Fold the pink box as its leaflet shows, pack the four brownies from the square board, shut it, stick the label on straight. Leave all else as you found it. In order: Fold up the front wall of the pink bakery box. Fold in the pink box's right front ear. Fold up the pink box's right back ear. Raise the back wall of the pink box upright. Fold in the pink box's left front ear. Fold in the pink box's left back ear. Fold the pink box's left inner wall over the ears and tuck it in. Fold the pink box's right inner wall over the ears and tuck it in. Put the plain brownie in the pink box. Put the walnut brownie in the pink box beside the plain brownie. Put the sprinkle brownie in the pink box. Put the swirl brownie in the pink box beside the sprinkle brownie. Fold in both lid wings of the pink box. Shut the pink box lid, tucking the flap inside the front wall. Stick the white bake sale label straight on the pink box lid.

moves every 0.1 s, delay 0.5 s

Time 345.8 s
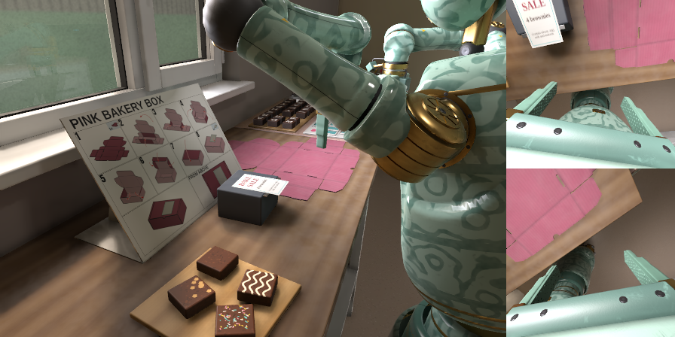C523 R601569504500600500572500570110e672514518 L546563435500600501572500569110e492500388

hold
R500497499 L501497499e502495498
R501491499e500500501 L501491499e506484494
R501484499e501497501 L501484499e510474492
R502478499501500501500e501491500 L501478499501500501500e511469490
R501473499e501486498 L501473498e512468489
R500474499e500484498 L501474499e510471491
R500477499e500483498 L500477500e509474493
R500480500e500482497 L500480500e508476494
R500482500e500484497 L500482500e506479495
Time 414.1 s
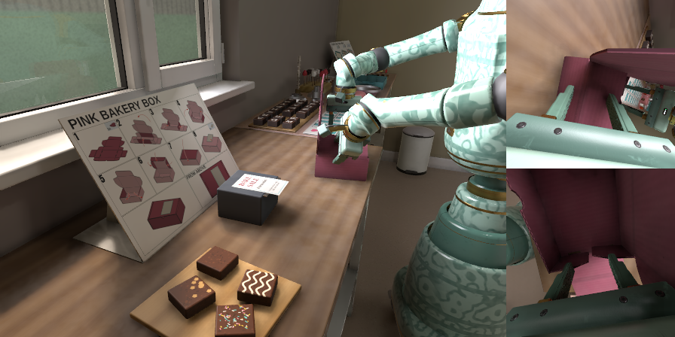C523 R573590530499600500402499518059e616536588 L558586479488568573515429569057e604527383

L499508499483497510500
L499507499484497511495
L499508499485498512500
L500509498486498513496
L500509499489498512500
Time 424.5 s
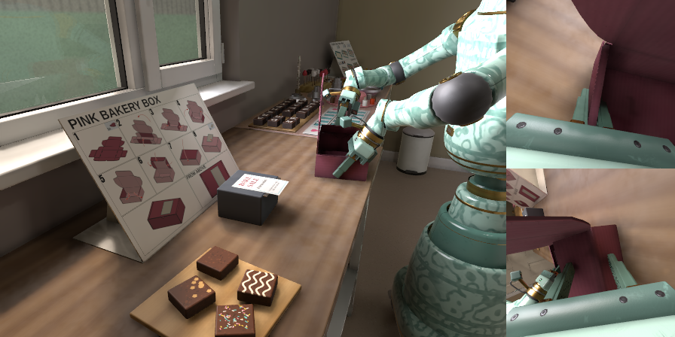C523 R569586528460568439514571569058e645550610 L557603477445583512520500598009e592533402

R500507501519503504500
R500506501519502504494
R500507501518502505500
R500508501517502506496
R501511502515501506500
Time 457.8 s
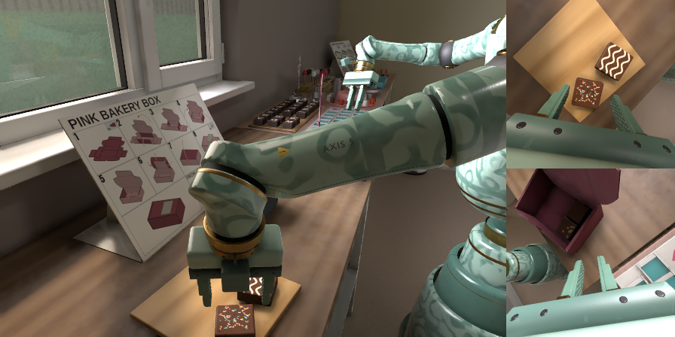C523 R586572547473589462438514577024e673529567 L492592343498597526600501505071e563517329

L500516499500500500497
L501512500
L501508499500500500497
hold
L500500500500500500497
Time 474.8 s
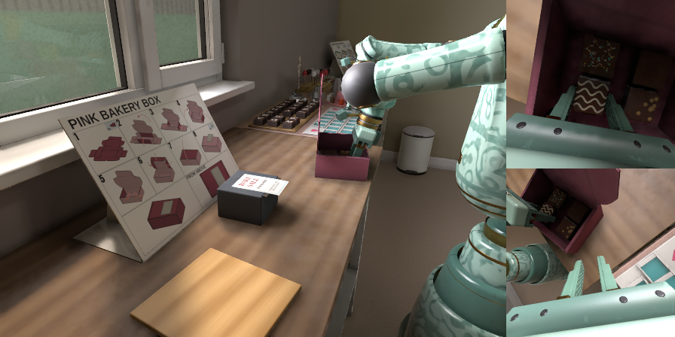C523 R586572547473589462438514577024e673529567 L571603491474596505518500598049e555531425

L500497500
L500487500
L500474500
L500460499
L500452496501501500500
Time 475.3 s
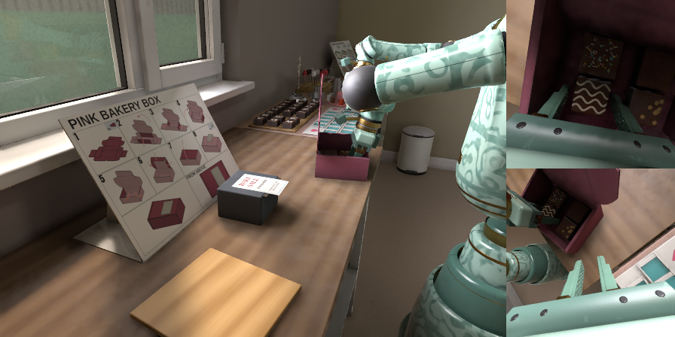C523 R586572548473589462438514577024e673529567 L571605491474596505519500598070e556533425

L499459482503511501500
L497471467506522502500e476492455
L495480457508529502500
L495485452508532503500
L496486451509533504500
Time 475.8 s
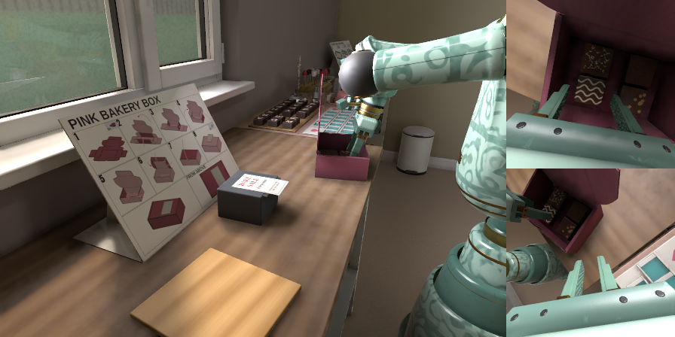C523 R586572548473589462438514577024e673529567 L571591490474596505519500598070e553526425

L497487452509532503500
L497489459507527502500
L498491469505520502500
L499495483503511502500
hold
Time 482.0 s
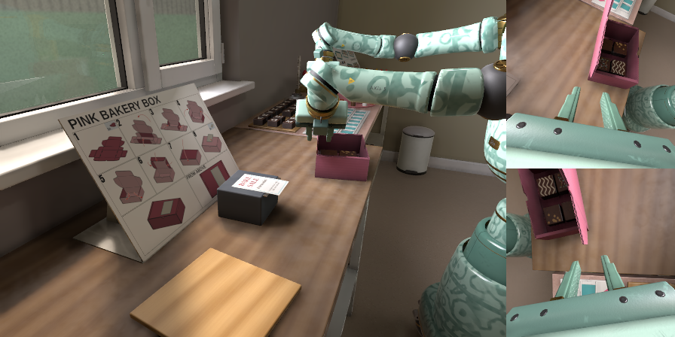C523 R559565554493595470402499518036e634523572 L540569457512574566598500482036e599527390

R498500479500500500500 L505501521
R498500485500501500476 L503501515500500501476
hold
hold
hold
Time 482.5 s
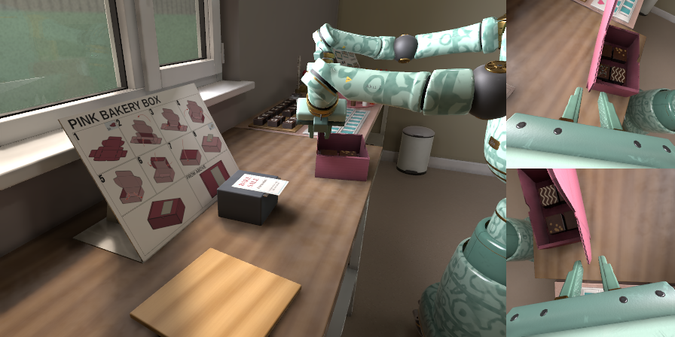C523 R558566545493595470402499519024e633524570 L542570466512574566598500482024e598528393

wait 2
R502500497500503500500 L503500502500496500500
R504500496500511500500 L506500502500489499500
R507500495500519500500 L509500501500481499500e508500469
R508500494500525500500 L511500502500475500500
R509500493500529500500 L513500503500471500500
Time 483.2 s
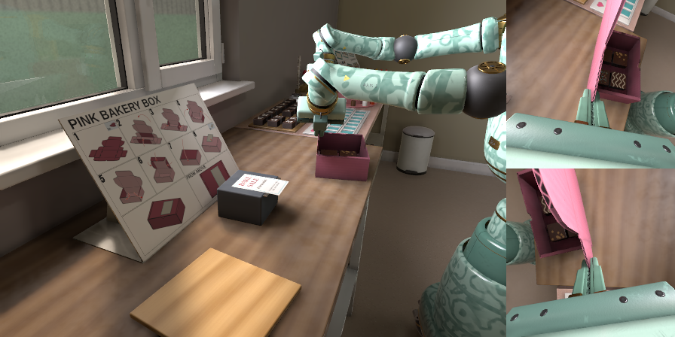C523 R557566541493595470402499520002e632524568 L542570470512575566598501482002e598528396

R509500493500531500500 L514500504500470499500
R508500492499532499500 L514501506500469499500
R507499491500533499500 L513501507499469498500
R506499491500532499500 L513501508500470498500
R505500491500532500500 L511501509500470499500
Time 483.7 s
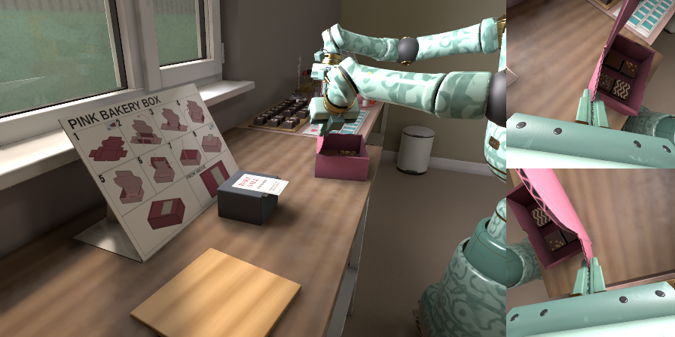C523 R559566540485595473411498545002e636526574 L545570470493574566600501509002e601529384

R505500490500532500500 L510502510500469499500
R504500490500532501500 L509502511500469500500
R504501490500531503500 L508503511501470502500
R505501491500529505500 L508503510502472504500
R506502492500524507500 L509505509503477507500
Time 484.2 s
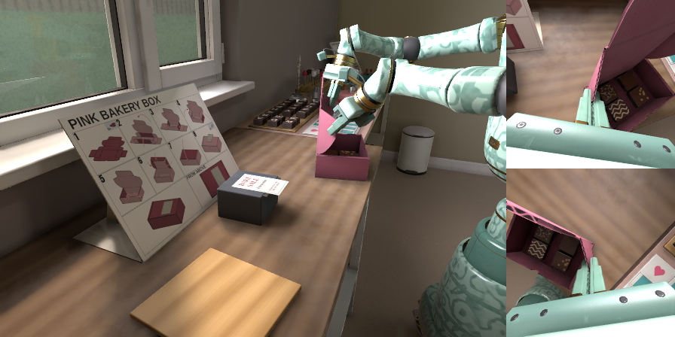C523 R563566535471595487457499590002e641526579 L551570473453574549573501568002e603526378

R508504493500518511500 L509506506504482510500
R510505494501512513500 L509508503504488512500
R511506496502507514500 L509509500504494514500
R511508497503503515500 L509510498504498515500e507516500
R512510497503500516500 L509511497503499516500e507515499
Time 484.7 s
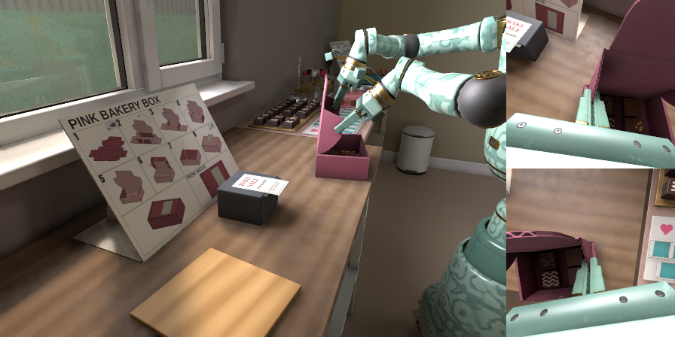C523 R566567530463593505514500599002e638523577 L556570478430569517524501597002e599532395

R511510498503499516500 L508511497503499516500e508515500
R509509499504499514500 L507511497502500515500
R507507499504498511500 L505510497501501512500
R506506499503498508500 L504508497500502509500
R504503500502499505500 L503505498500501505500
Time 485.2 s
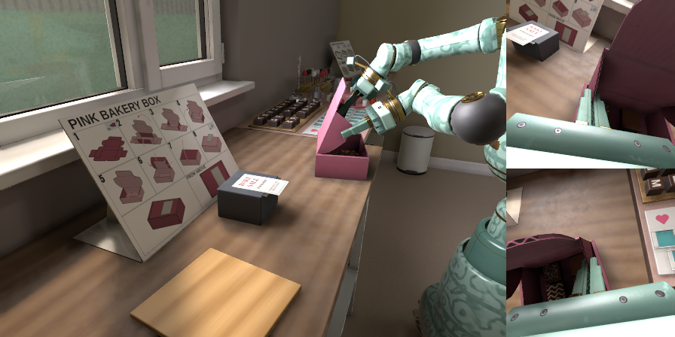C523 R571571528440579515529504596002e642529580 L561574479412547510510497599002e602542402

R502501500 L502503498500500502500
hold
hold
R500499500500500500518
L500501499
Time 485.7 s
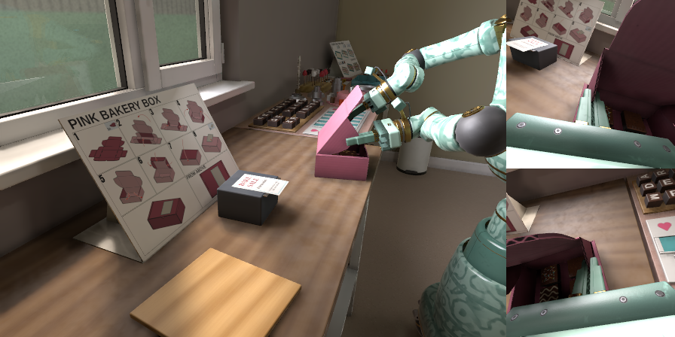C523 R575575527423562518525504597002e648537582 L564579478404524514513496599002e605548402

hold
hold
R502499499499500499500
R510493497499500496500
R517485496499499492503
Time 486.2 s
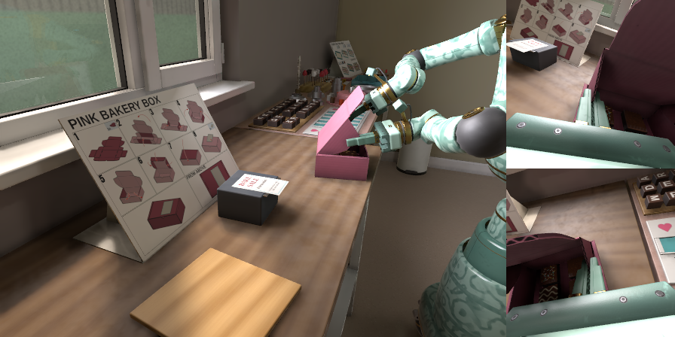C523 R575575527423561518525504597016e649537582 L564579478404523514513496599002e606549402

R519478497500492486500
R517475499501485481504
R513474500502480478500
R510474500502476478505
R506473498502473480500
R502474496501472484505
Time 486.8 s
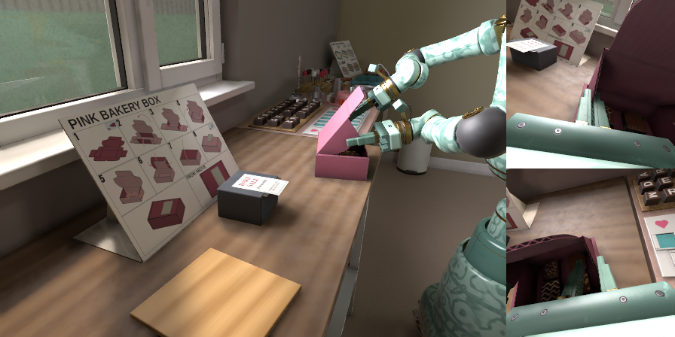C523 R579572526426566516524504597023e649536583 L564579478404523514513496599002e606549402

R498475494500470489500
R495476492499468494505 L500501499
R492477490499467497500
R490479489499467498507
R484482486499467500500
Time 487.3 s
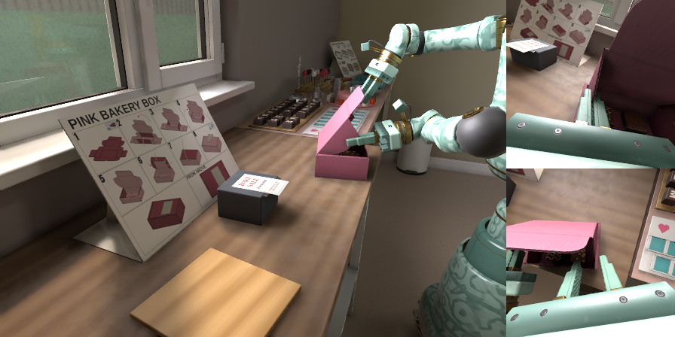C523 R586559526453588496486497599032e649520589 L564579478404523514513496599002e606549402

R478486484499467503508
R471492480499468506500
R467498478499470507503
R474504482500477507500
R486509488500485505500
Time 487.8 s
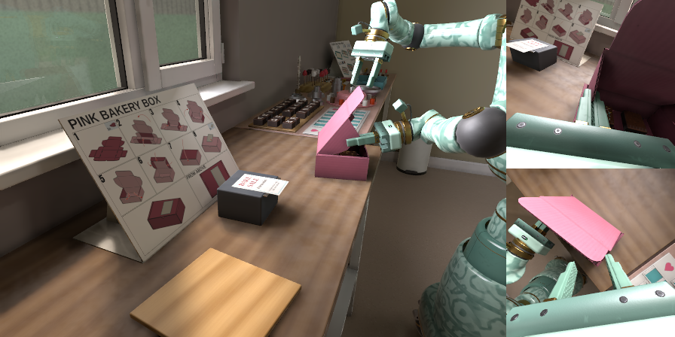C523 R583547522472593476437501577049e645515586 L564579478404523514513496599002e606549402

R498514494500493502500
R507517497500498500506
R512518498499500498500
R513518498499500496505
R510521498500500495500
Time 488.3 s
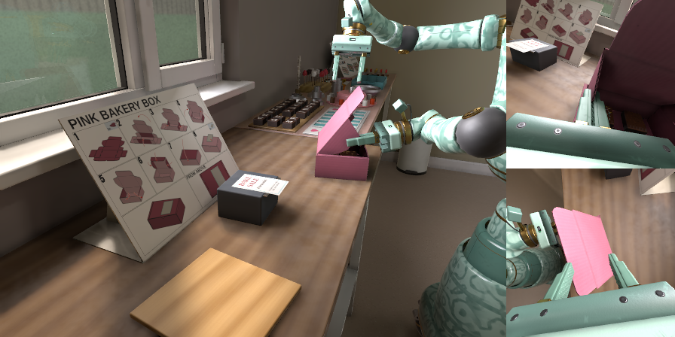C523 R569542512485591461404496529060e633517572 L564579478404523514513496599002e606549402

R507522499500500495505
R502524500500500496500
R499524501500500496500
R495524501500500496500
R493524501499500495486
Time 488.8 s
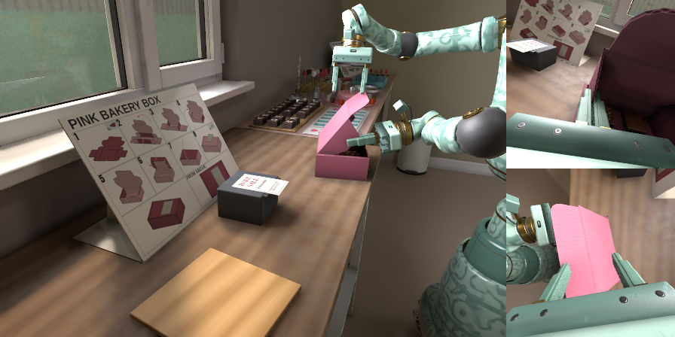C523 R571551509489590459402497519071e634523571 L564579478404522514514496599002e606549402

R493521502499501493500
R494518502499501492500 L501500501501500499518
R497511501500500495500 L501500501501501499500
L501500500
hold
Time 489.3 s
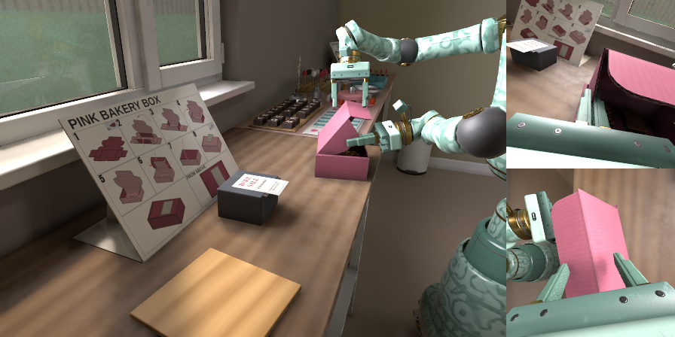C523 R572561509497590457402506519076e633528569 L564579478404523514514496599002e606549402

L501500500
L504500500
L508500499
L515499497e504506498
L521499495e506509497
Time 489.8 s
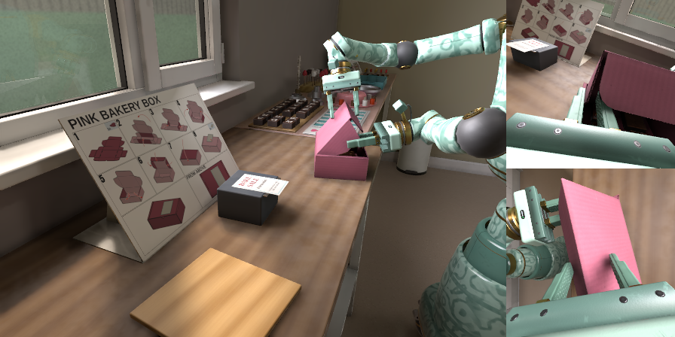C523 R569568509507589455403517519063e631529564 L564579478404523513513496599020e606549402

L522500496e508510497
L518500495
L508499487499500498500
L498499476499500495500
L491498463499500491500e496480463
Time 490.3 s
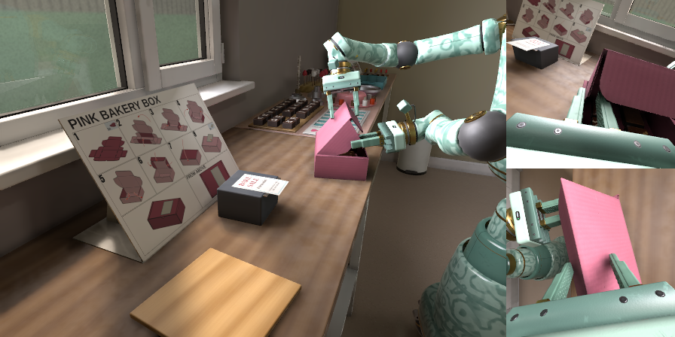C523 R569569509507589455403517519063e631529564 L568579477404524514513496599020e607551401

R500503501 L489499458497501489505e495470456
R503507500502501506500 L491500470491510487500e492459461
R507512499503501513500 L495501487485519485505e490451469
R509513499503500516500 L497501496483523484500e491450477
R509512499503500515500 L496501498483523484505e494452482
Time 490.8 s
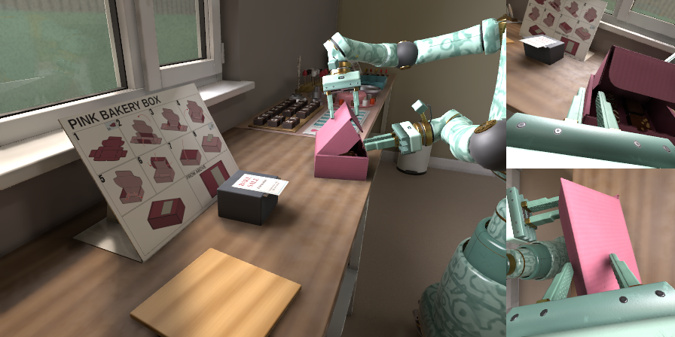C523 R569569509507589455403517519063e631529564 L574579471405527514513497599020e610552394

R506508499502500509500 L496503499483524484500e495456489
L496502500483524484504
L496502501483524484500
L496502502483524484505
L497502504483524484500
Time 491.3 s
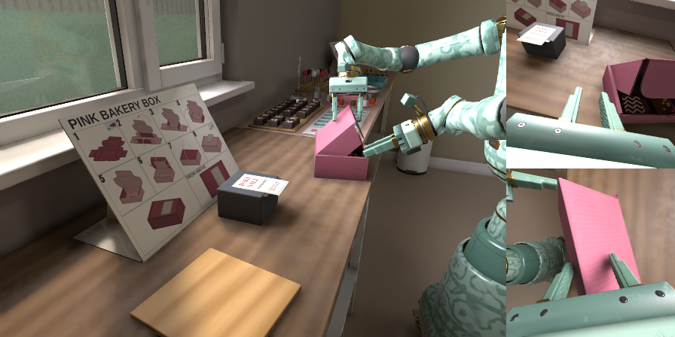C523 R572572509493591458402501519063e636534570 L570579458420553526536510593031e605530375

L496501506484525485510
L496502509492528488500
L495503512500531491510
L494504515504532493500
L494503518505531493506
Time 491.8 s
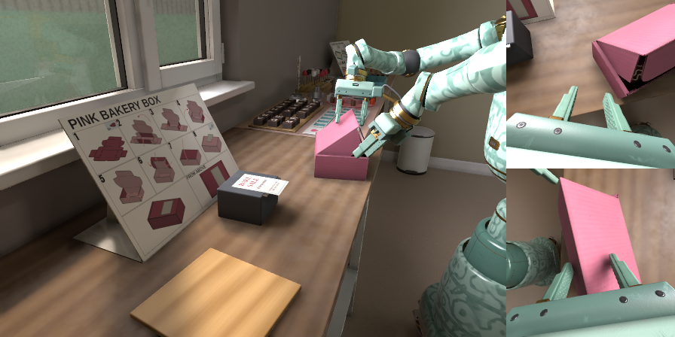C523 R573574508485590460402493519063e639537572 L568581458450580533573519566045e602508374

L496503517504526494500
L497502513504520496500
L499501507503511498500
L500500502501504500500
hold
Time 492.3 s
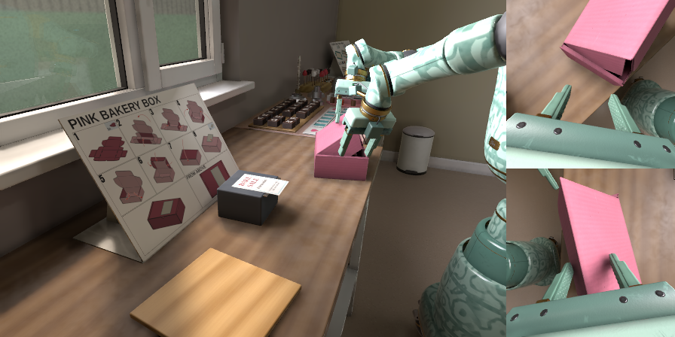C523 R573574508485590460402493519063e639537572 L565582463486593535598509517065e599506382

hold
L501506508500498500500
L501512515500497500500
L501514513
R500501500500500501500 L501512506500499500500
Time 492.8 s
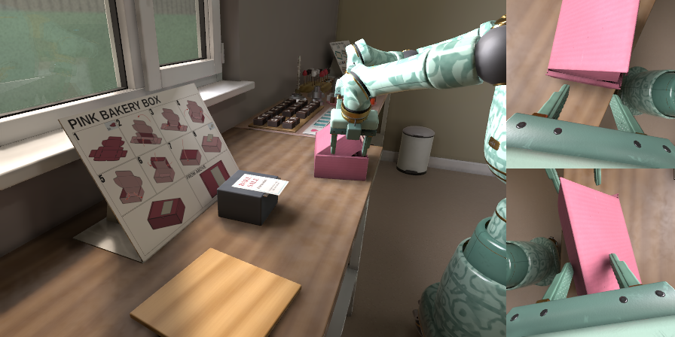C523 R573574508485590460402493519063e639537572 L563583469508590542598500481071e597513388

R499505500501499506500 L501509502
R500510499503498512497 L500506501
R501514499503498516496
R503516499503499517500 L500505500499500500500
R503512500502499511500
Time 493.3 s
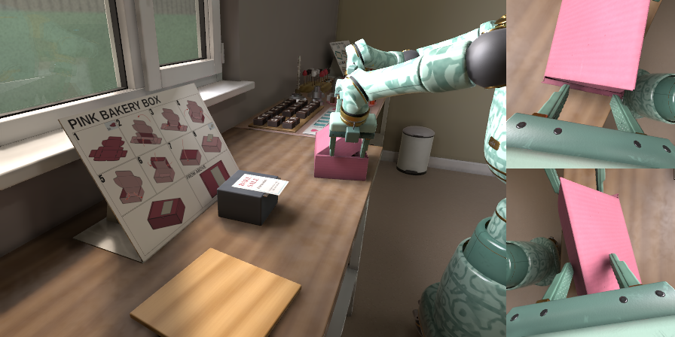C523 R573574508485590460402493519063e639537572 L563587473507590542599501483071e596515392

hold
R499502500
R499501500500500500500
R499501500500500500503
hold
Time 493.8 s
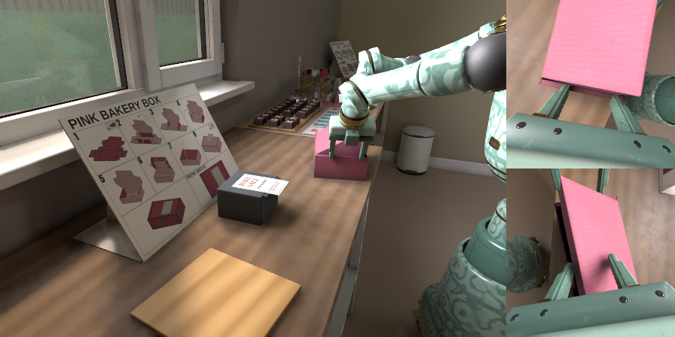C523 R574579508467587463406471516059e646543576 L563589474506590543599501484070e596517393

R499500500 L499500500500500500500
hold
hold
hold
hold
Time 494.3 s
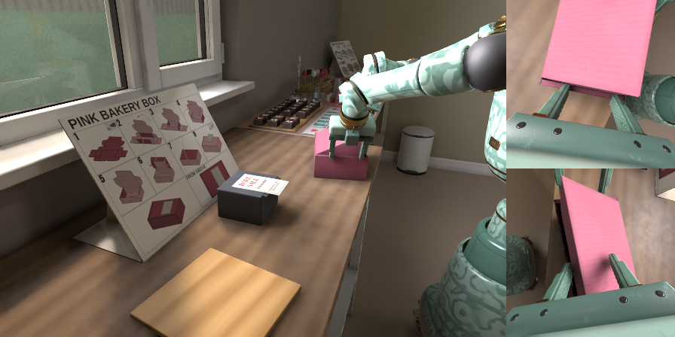C523 R575580508464586463407467515062e647545576 L563589474506590542599501484070e596517393

R504509500499500497500 L501504499
R507516500499501492506 L502507499499500500500
R509517499498501487500
R508512499497500484519 L501506498
R508511498497500483500 L500499490
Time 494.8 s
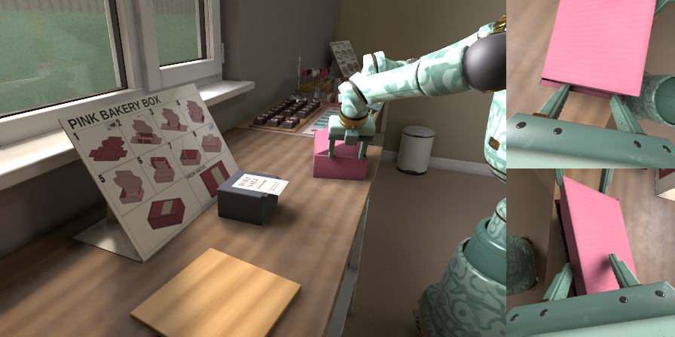C523 R575580508464586463407468515062e647544576 L563589475506590543599501484071e596517393

R507509499498500484500 L497490480499500501495
R505505499499500490500 L489481472498499510500
R503501499 L481480465497497519493
R502492501 L476485462496496526500
R499481505501500499472 L472491462496495531493
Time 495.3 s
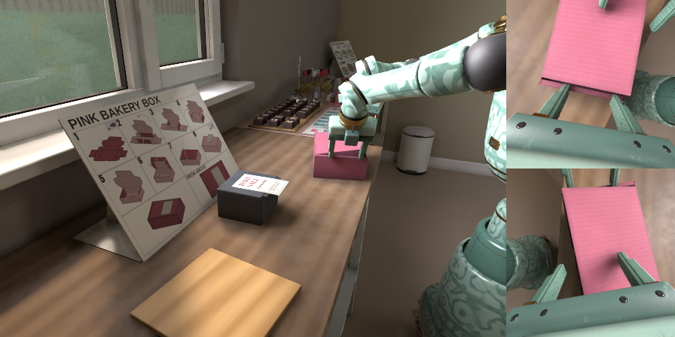C523 R578586507481589459402487516088e646545574 L563589474506590542599500484071e596517393

R492474517 L470493463495495533500
R487474530502500499460 L470492463495495534493
R484476537503500499472 L470491463496495534500
R484478537503500500479 L469491463496495534493
R487482530502500500500 L469492462495494534500
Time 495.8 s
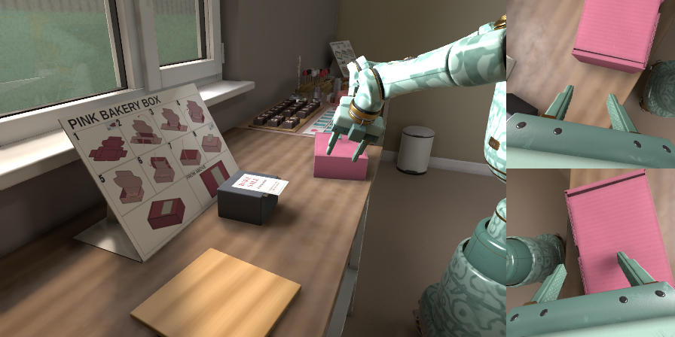C523 R579585508492591458401499517088e643543573 L554581456476590537595530488051e600510378

R491487522502500500500 L470492462496494534495e515528488
R495493512 L475493468496495529500
R499498504 L482495476497497522500
L490497486498498513500
hold
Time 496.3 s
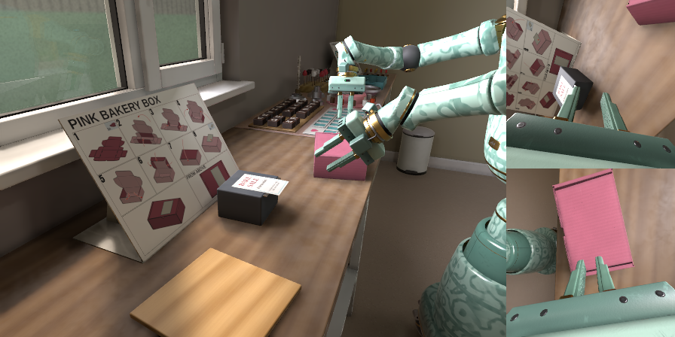C523 R572572525493592462401499517018e641533576 L537577436424560527560580491037e609516363

hold
hold
hold
R500499500 L496509501
L492519502
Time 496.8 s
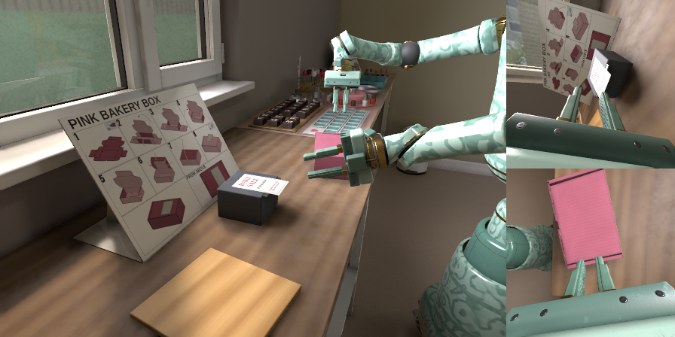C523 R570570529493593463401499517018e640530577 L527574424406527519526596490032e615527359

L489525502
L488525503
L485517503
L483507504e490503515
L482502504e490499514
L483499503500500500468
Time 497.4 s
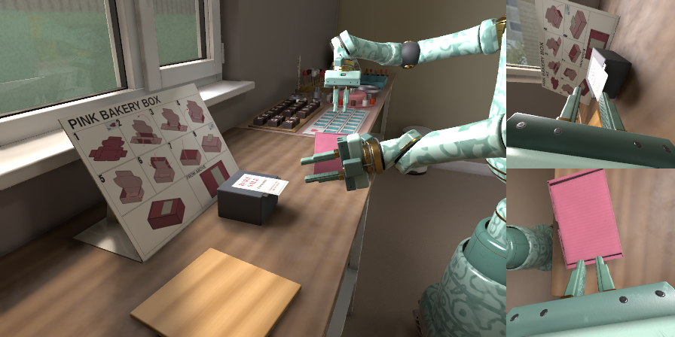C523 R570570529493593463401499517018e640530577 L525578424405527519525596489032e614529362

L490498502
hold
hold
hold
hold
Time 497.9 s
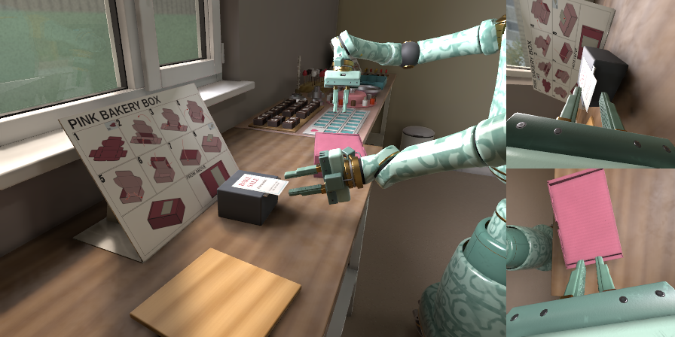C523 R570570529493593463401499517018e640530577 L516586426405527519525596490032e609534370

L501500500
L501492500
L502481500
L504470499
L507465501
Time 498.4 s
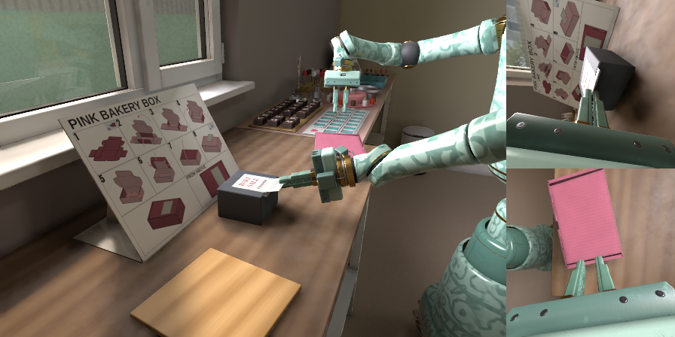C523 R570570529493593463401499517018e640530577 L514585427405526519524596490000e608534372

L516467514500499500500e499484494
L525473529500497501500e496492502
L532485542501496502500e492506515
L536496550501496502500e490517526
L538500554500496502500e489524534
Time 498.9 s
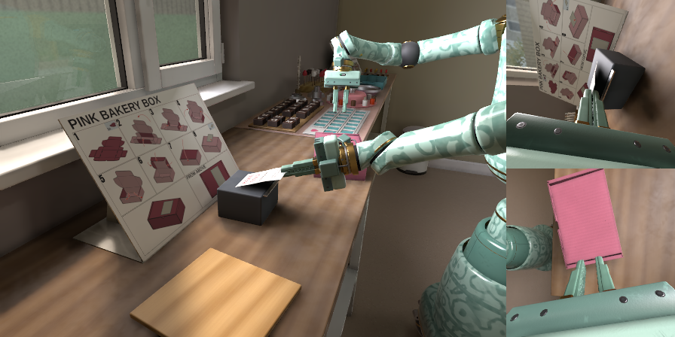C523 R570570529493593463401499517018e640530577 L515576427405527519525596490000e609530369

L538500554500496502500e491528540
L538501554501496502500e494530545
L538500554501496503500e498532550
L538500553500495503500e503533554
L537500553500495502500e508532557
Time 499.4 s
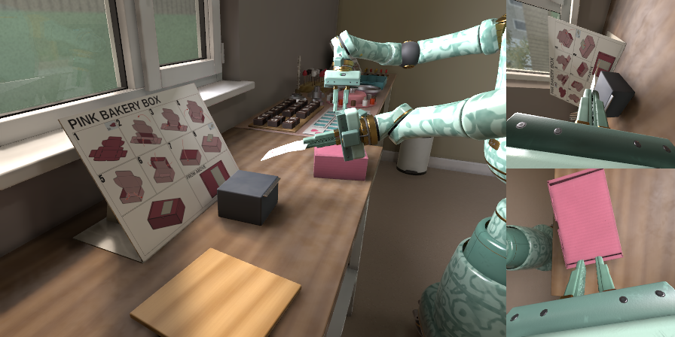C523 R570570529493593463401499517018e640530577 L528567443404525514524597492000e606529373

L538500553501496502500e514529559
L538500553501496503500e519526560
L537499551500496503500e523521559
L534500548500497502500e525515555
L527500538500497501500e522508543
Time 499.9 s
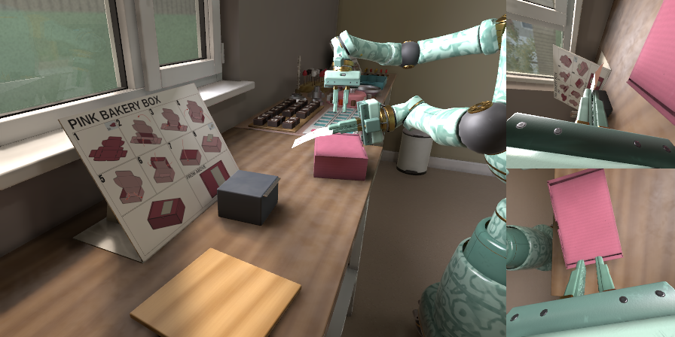C523 R570570529493593463401499517018e640530577 L551568476402521506521598494000e604545398

L519499525501498501500e516503530
L510499513
hold
hold
hold
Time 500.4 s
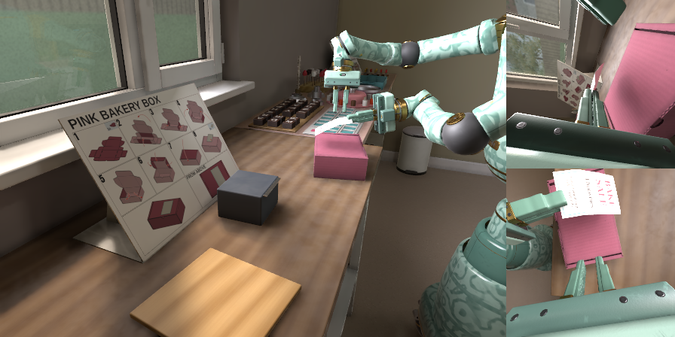C523 R570570529493593463401499517018e640530577 L571569503402517499517598496000e615558430

hold
L502511500500501500500
R499500498 L503521501
R496504491 L502523501500501500500
R492510482501500500500 L502521500500501499500
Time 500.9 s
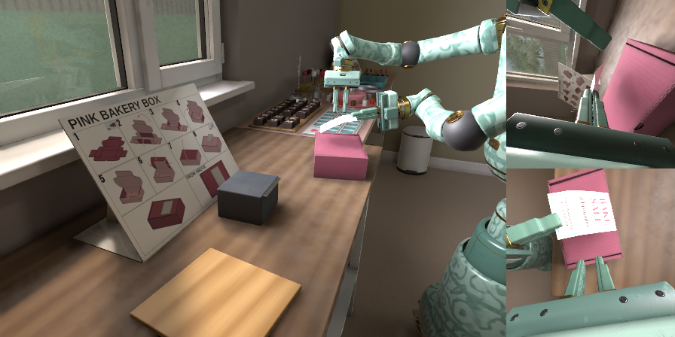C523 R570570529493593463401499517018e640530577 L574569508401517497517599497000e620559438

R487516471 L503519499499501496500
R483519465502500500500 L504517499499500494500
R483521466502500500500 L505516499499500494500
R486520472502500500500 L505514499499500494500e501501500
R492518482 L503509499
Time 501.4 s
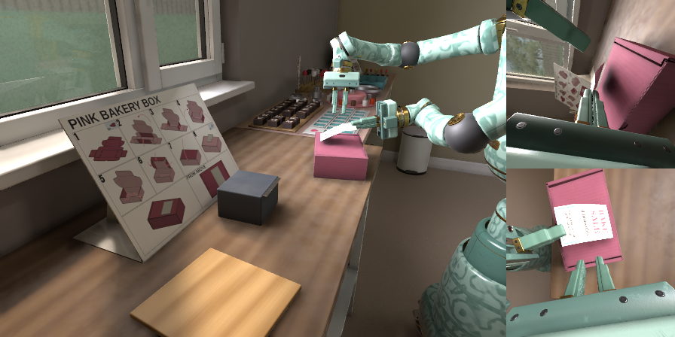C523 R569571527493593463401499517018e639530576 L575577508401517499517599497000e621560438

R496516491
R499515496
R500513498 L500499500500500500514
R500508499 L500498500
R501505500 L501497500
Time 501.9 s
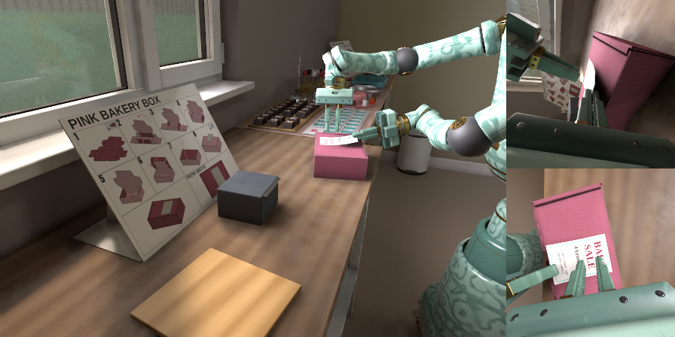C523 R561581511494594466401499516018e630534560 L577585508403526499526596495000e623562437

L501496500
L502495500
L510496500
R501503500 L518497499500500500507
R503497500 L519496493
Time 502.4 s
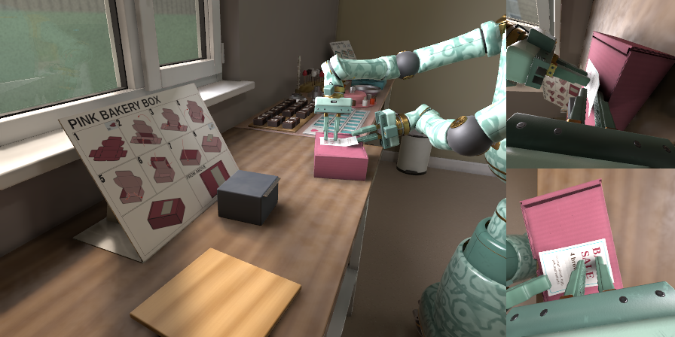C523 R560587509493594466401499516018e630537556 L577585508404526499526596495014e623562437

R508489499 L515494484500500500518
R520488497 L506491468
R532495495 L499489456500500500511e491506459
R531503495 L496490459
R521506496 L496492469
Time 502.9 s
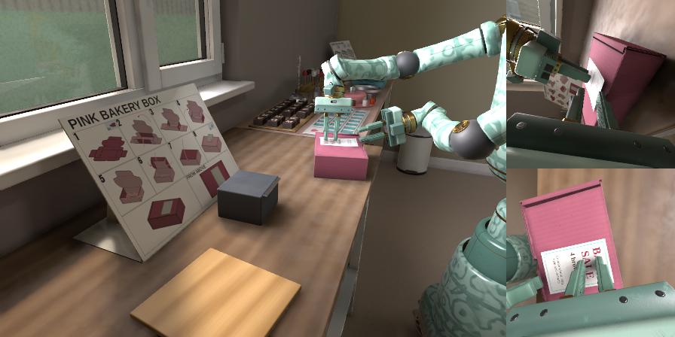C523 R560587509493594466401498516018e630537556 L581584508404527499527596495022e625564437

R511510498 L498496483
R504512499
R501508500
R501502500
R501494500
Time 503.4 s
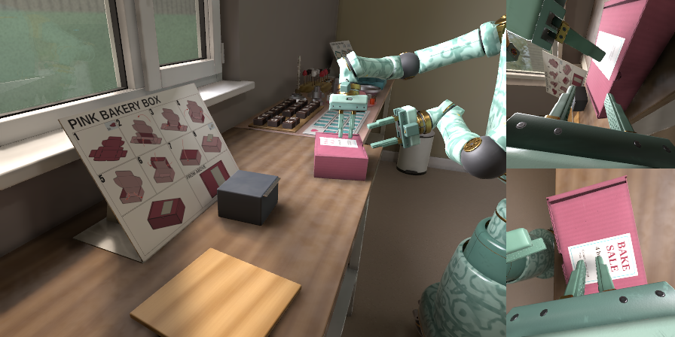C523 R572585507493594467401498517018e635538565 L584579490404527500527596495051e623568421

R501483502500500499506
R504471510
R510466520500500500510
R514470529
R516475535500500500510
